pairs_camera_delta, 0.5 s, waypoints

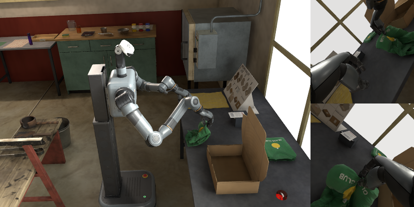R 350 143 1960, 5 87 49, 100 -5 0, 0, tips 15 38 125, 24 52 125, 6 52 127, -13 48 121. L 233 3 2172, 29 84 46, -89 6 45, 30, tips 17 -24 124, 26 -70 124, 6 -70 124, -15 -70 121. Base. Camera 1210, -4 -87 -48

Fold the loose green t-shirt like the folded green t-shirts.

R: position x=-26 y=-32 z=-20 rotation rx=+0.0 ry=+1.6 rz=-3.8 thumb thumb_x=+7 thumb_y=+38 thumb_z=-19 index index_x=-2 index_y=-19 index_z=-9 middle middle_x=+0 middle_y=-15 middle_z=-8 ring ring_x=-1 ring_y=+1 ring_z=+0 | L: position x=+0 y=+0 z=+0 thumb thumb_x=+0 thumb_y=+0 thumb_z=+0 index index_x=+0 index_y=+0 index_z=+0 ring ring_x=+0 ring_y=+0 ring_z=+1 | base forward=+0 left=+0 turn_left=+0.0
